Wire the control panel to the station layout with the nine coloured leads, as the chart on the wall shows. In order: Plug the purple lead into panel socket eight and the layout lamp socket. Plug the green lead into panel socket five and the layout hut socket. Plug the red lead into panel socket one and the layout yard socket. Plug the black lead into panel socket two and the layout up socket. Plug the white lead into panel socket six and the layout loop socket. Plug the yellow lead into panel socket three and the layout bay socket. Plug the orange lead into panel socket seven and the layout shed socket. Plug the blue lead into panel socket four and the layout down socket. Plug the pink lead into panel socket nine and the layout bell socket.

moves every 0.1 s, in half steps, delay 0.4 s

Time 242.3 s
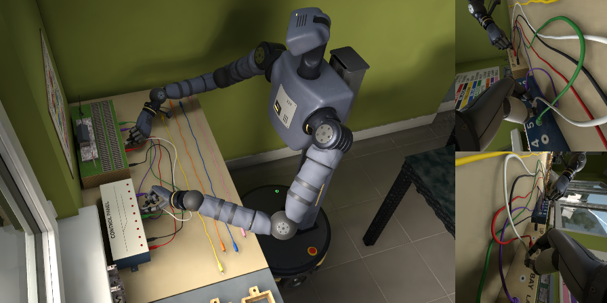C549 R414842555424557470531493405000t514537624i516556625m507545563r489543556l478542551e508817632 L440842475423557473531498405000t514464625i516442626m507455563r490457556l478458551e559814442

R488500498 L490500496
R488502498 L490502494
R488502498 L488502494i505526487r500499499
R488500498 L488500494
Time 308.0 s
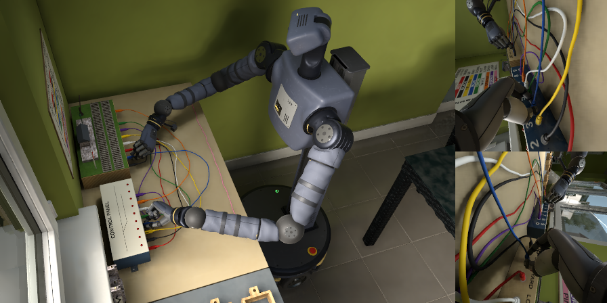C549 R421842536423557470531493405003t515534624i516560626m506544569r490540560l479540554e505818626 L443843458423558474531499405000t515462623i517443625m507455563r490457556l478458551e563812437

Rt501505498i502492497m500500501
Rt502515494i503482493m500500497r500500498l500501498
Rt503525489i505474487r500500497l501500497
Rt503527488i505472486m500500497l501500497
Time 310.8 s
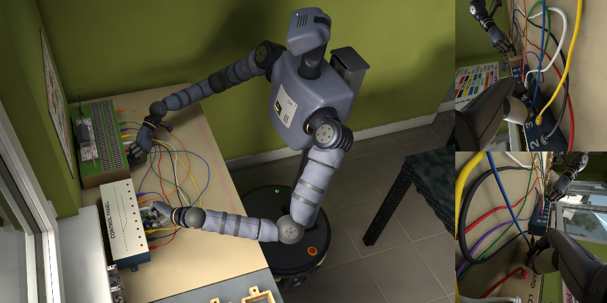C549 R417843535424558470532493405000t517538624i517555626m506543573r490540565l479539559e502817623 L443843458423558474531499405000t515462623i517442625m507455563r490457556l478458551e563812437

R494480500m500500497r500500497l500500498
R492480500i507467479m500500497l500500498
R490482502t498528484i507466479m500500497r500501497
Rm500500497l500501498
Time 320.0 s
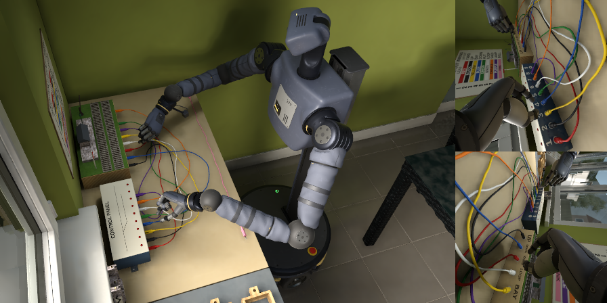C549 R430830554424565491504491400008t515531624i516563626m506543574r490541566l479539559e515816639 L460829459436566460555502417007t515469624i516437626m507457569r490459562l478460555e575814434

R540502581500538498500 L566502502504462502500
R540504581500538496500 L564504502504462500500r500501501l500500502
R540506581498538496500 L566504502504464498500m499499501
R538508579498538494500 L566508500506464498500l501500501
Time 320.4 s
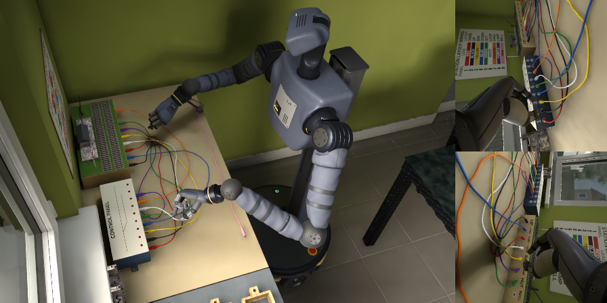C549 R439828572425565512476491403008t515531624i516563626m506543574r490541566l479539559e532821644 L475828459448566446576507435008t515470625i516437626m507458572r490459565l478460558e587823441

R536510579498536492500 L564512500506464496500
R536512579498536492500 L562512501508464496500
R536516579496536490500e562510481 L562514501510466496500
R534516577494534490500 L562516501510466494500
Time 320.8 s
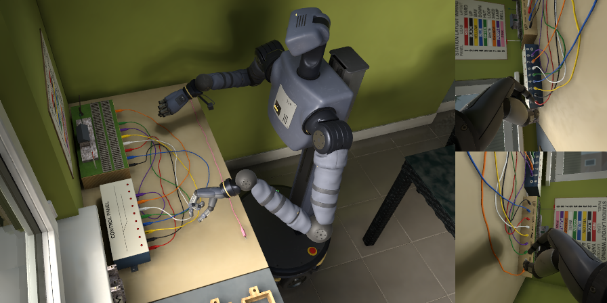C549 R446829588432567528453490412008t515531624i516563626m506543574r490541566l479539559e544823645 L488828458462568437589509456008t515470625i516437626m506457574r490460566l478460559e593829449

R534518575494534488500 L560518501510466494500
R534518575494534488500 L558520501512466496500
R534518577492534490500 L560520499514468496500
R534518577492534490500 L562518499514468498500
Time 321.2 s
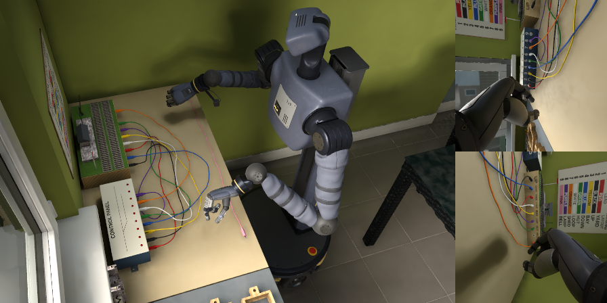C549 R455832606446573542432491428008t515531624i516563626m506543574r490541566l479539559e558825643 L503831458480573434598509481008t515470625i516437626m506456574r490460566l479461560e601834458

R534518575492534490500 L560516497512468498500
R530516565492530492500 L552516497510472498500
R521512554492524496500 L540514499510476500500
R515508536496516496500 L528508499506484500500
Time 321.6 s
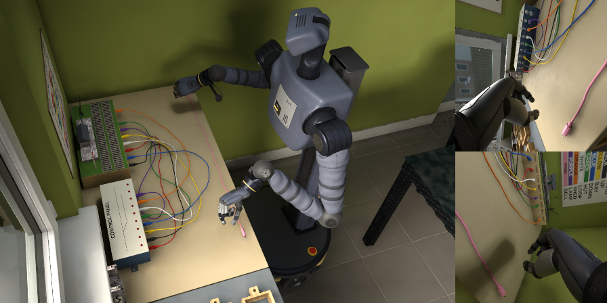C549 R463836623463579549415493448008t515531624i516563626m506543574r490541566l479539559e569825640 L517835458498579439600507507008t515470625i516437626m506456574r490460566l479461560e607836468

R508504520498508498500 L516504500502492500500
R502502508 L506502498502496500500
hold
L500500500
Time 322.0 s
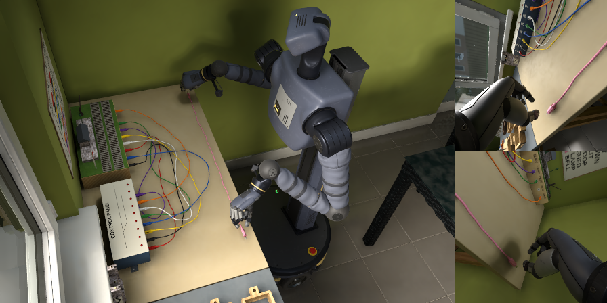C549 R469839636477584549406494466008t515531624i516563626m506543574r490541566l479539559e575825637 L528838457510584447596506527008t515470625i516437626m506456574r490460566l479461560e615836475

hold
hold
R502500500
hold
hold
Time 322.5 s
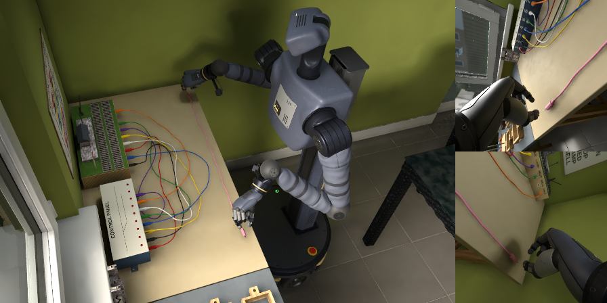C549 R470839638478584549405494468008t515531624i516563626m506543574r490541566l479539559e576824637 L529839457511585448596506529008t515470625i516437626m506456574r490460566l479461560e616836477

hold
hold
R500498500
R500496502
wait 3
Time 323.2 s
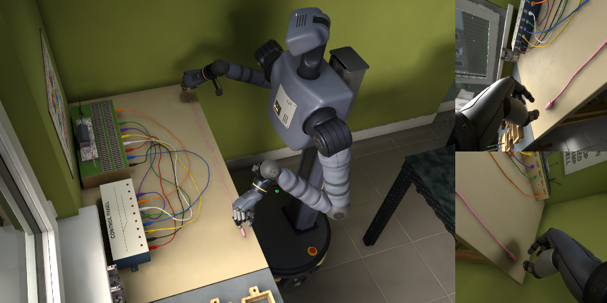C549 R470839638478584549405494468008t515531624i516563626m506543574r490541566l479539559e576824637 L529839457511584448596505529008t515470625i516437626m506456574r490460566l479461560e616836477

R502510500508502502500 L498510502490498496500
R502520498518502506500 L498520502482498494500
R500528498524502507500 L498528504476498493500
R500532498528504509500 L498534504474496491500
R500536496528502509500e523512461 L500536504472496491500
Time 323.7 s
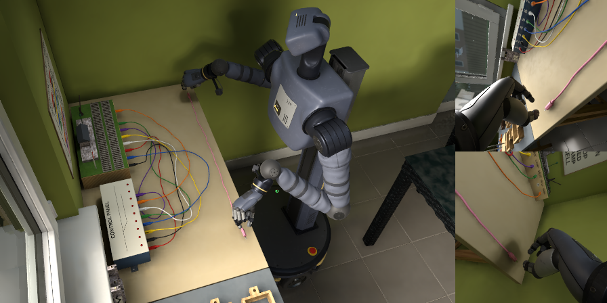C549 R470839638478584549405494468008t515531624i516563626m506543574r490541566l479539559e576824637 L529839457511584448596505529008t515470625i516437626m506456574r490460566l479461560e616836477

R500536496528502509500e521502477 L500536502472498491500
R500532498524502507500e516500486 L500532502476498493500
R500524498518500506500e510500488 L498524502482500494500
R500516498510500504500e506500496 L498516502490500496500
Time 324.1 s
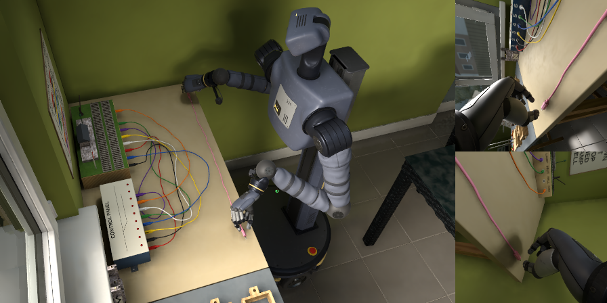C549 R470844639476574563405495470008t515531624i516563626m506543574r490541566l479539559e580827630 L529844458517574435595505531008t515470625i516437626m506456574r490460566l479461560e616836478

R502510500506500502500e504496504 L500510502494500498500
Re502496506
Lt503500500
R500504500500500500500i500501500
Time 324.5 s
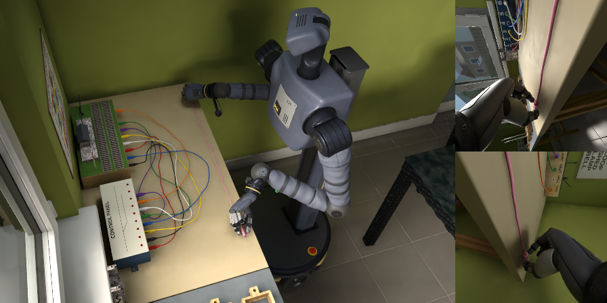C549 R470851638473559576405495469008t515531624i516563626m506543574r490541566l479539559e584827625 L529850458522559422595505531008t514470625i516437626m506456574r490460566l479461560e616837479

Rt502499501i499501500 Lt504500500
hold
Rt502503501i500495500 Lt503495500i500505500
Rt502505500i501494500
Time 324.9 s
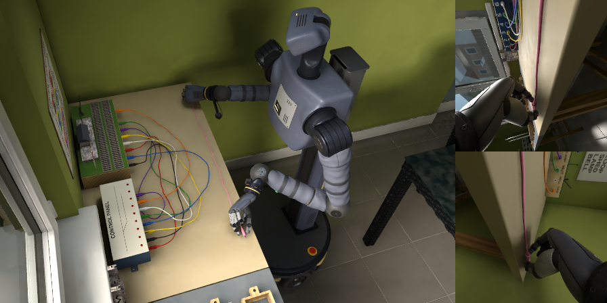C549 R470851638472557577405495469007t514531624i516563626m506543574r490541566l479539559e584827626 L529851458522557421595506531008t513469624i515436626m506456574r490460566l479461560e616836479

Rt502506500i501493500 Lt503494500i501506500
Rt502507499i501493499 Lt502494500i501508500
Ri501492499 Lt502494500i501508499
Rt502506498i501492497 Lt502494500i501510499
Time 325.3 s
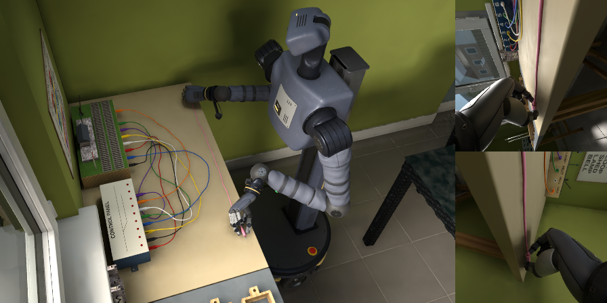C549 R470851638472557577405495469005t513532625i515561626m506543574r490541566l479539559e584827626 L529851458522557421595506531005t513468625i515438626m506456574r490460566l479461560e616836479

Rt502512496i502487495m500500497r500500497l500500498 Lt503494498i502511497
Rt503516494i503482493 Lt503489496i503516495m500500497r500500497l500500498
R500502500m500500497r500500497l501500497 Lt504484493i504520492
R500500500m500500497r500500497e496496512 L502502500t503484494m500500497r500500497l501500497
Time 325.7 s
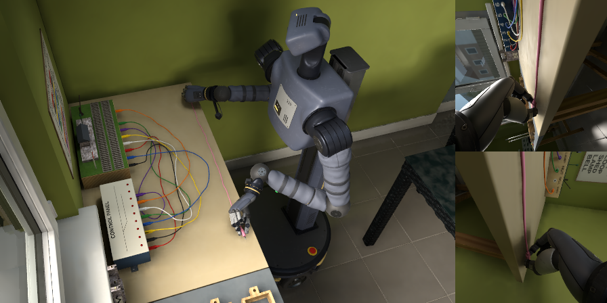C549 R470851638472557577405495469001t513535625i516558627m506543574r490541566l479539559e584827626 L529851458522557421595506530001t513464625i515441627m506456574r490460566l479461560e616836479

R502494498m500500497l501501498e496494520 L502500502t502483494i503521492m500500497r500500497
R502484496t502513496i502485494m500500497r500500497l500500498e496494516 L500494504t502484495m501500497l501499498
R500470492t502508498i502490497m500500497l500500498e492498512 L498480506m501500497r500500497l500500498
R492450482498498496500t502507498i502492497m500500497r500501497l500500498 L492460512500504500500t503488496i503515495m500500497l500500498
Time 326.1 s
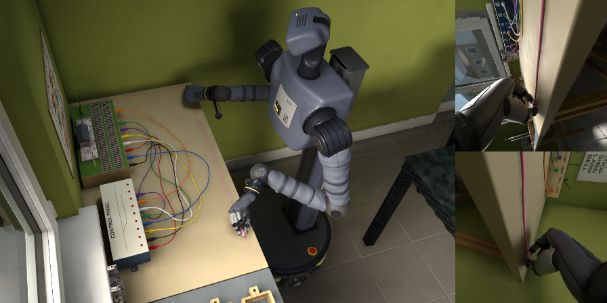C549 R470851638472557577405495469000t514537624i516557626m506544570r490540562l479539556e583827627 L529850458522557421595506531000t514463624i517442627m506456571r490460563l479460557e616836479

R477432471498494492500t502508498m500500497l500501498 L482448518500508500500t503491497i502510497m500500497r500499497l500500498
R455430461496490488500t501509497i501491497m500501498 L469448525502518498500t502490497m500500497l500499498
R437438453494488482500t501508498i500492498r499501499l500501499 L457456527502528496500m500499498e466504485
R427444450493486478500t501509497i501491497 L451462525500532498500r500498499l500499499
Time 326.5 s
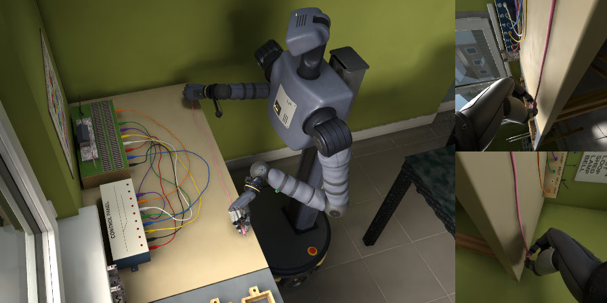C549 R470847637472558577405495469000t514535624i516557626m506544567r490540559l479539554e583826629 L529848459522557421595505530000t513464625i516444626m507456568r490460560l479460555e616837480

R423448448493482478500t502510497i502489496r500501499l500501499 L451468523500534500500
R425456452496476482500t502512497i502488496m500500499r500501499 L453472523500534498500
R429468456498472486500t502514496i502487495 L455474523500534498500t501489497
R437480459498468492500t502515495i502486495r500501499 L455476523500532500500t501487496i501513496
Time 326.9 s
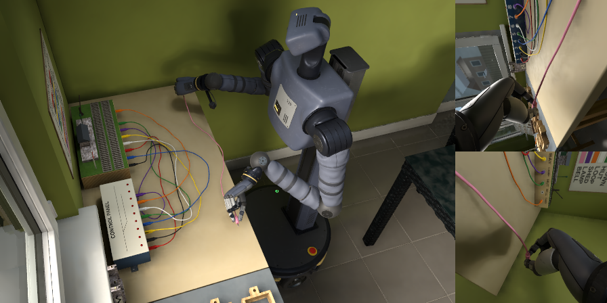C549 R459832628472563573408504462001t514535624i516557626m507545564r490542557l478541552e564829635 L521837464510558419599504515001t514465625i516443627m507455564r490459558l478459553e609838479

R445490465498464498500t503516494i503484494m500500499 L454478521500532500500t502486496i502514495m500500499r500499499l500500499
R453498469498464502500 L452478521500534498500t502488497i502513496
R459502473498464504500t502516495 L452480521500534498500t502486496i502514495
R463506477498462504500t502515495 L450482519500532500500t502484495i502515495m500500499
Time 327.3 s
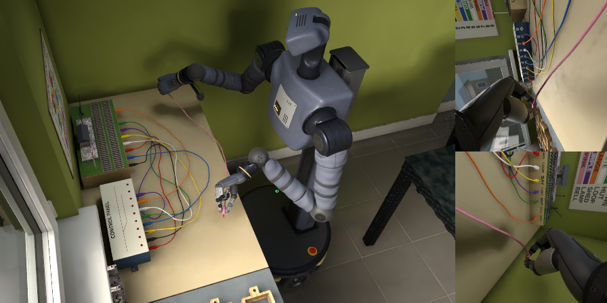C549 R441824616466568565419515443000t514536625i516557626m507545564r490543556l478542551e532826636 L508830470488557419599503487000t514464625i516443627m506455564r490458557l478459552e601838474

R465510479498462506500 L448484519502532500500t502483494i503517494r499500499
R470512481496464506500 L447488523502534498500t502481493i503518493
R472512483494464508500 L445490523500534498500
R472514485494464508500 L441494523500532500500t503482494
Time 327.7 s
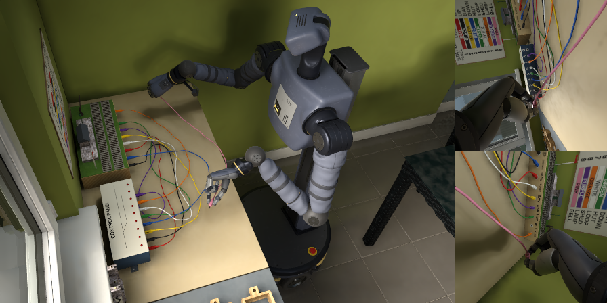C549 R432824610451568555435514425000t514536624i517557626m507545563r490543556l478542551e529823639 L498826474471557423594501466000t514465625i516443627m506455563r490457557l478459551e595837470

R474516487494464508500e499482522 L437498524500532500500
R474516487494464508500 L433502528500534500500
R474516487494464508500t504515495 L429506530500534500500
R474516487494464506500 L425514530500534500500
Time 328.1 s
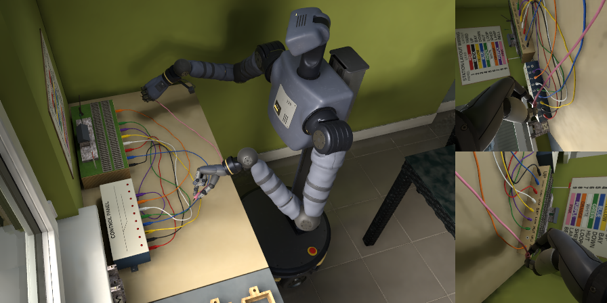C549 R425826605435567537457509410000t513536624i517557626m507545563r490543556l478542551e528819644 L486824480454557432583500444000t514464625i516443627m507455563r489457556l478459551e586835463

R474516487492464506500 L421520532500534500500
R472514489492464506500 L421526532500532498500
R472516489492466506500t503513496i501486495 L419528532500530500500
R470516487492466504500t503509498i500490497 L419530532500530500500
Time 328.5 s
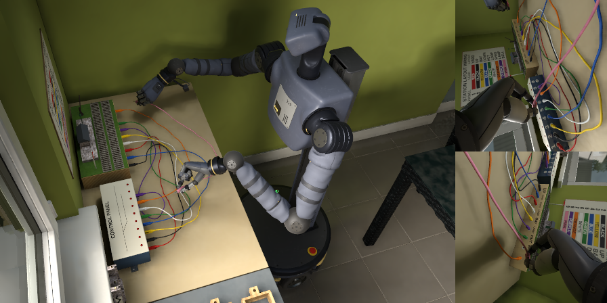C549 R419829602425564516482504402000t514536624i517557626m507545563r490543556l478542551e527814649 L470824486439557445566499425000t514464625i516443626m507455563r489457556l478459551e575831458

R472514487492464504500t503507498i500492497 L423530532500528500500
R476510487492468504500m500500501r500500501 L437524524500522500500
R482510488494476502500r500499501 L454518519502518500500
R488506492496484502500l501500501 L472512511502512500500
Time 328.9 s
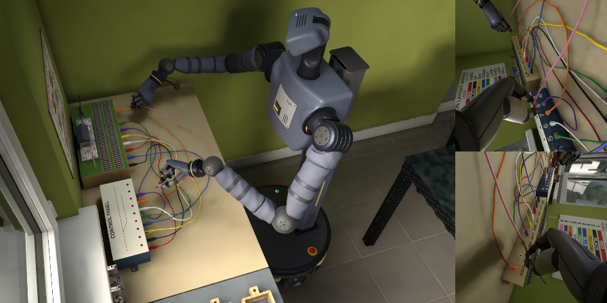C549 R412833598421561493508498400000t514536624i517557626m507545563r490543556l478542551e521811650 L452830494428557460547498412000t514464625i516443626m507455563r489457556l478459551e563825455

R494502494498490502500 L484506506500506500500
Lt502484495i503516495
Rt500508498m500500501 L498500502500502500500t502489497i502511497
R500500500 L500502500t502490497i502510497
